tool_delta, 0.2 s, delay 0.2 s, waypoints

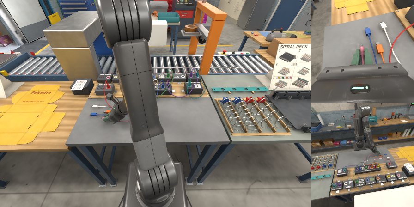R -271 577 465, -76 64 11, 14 0 99, 13. Base. Head 0 45. Camera 1452, 0 71 71, 100 0 0

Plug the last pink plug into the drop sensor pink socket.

R553508470501484489487 B500500499
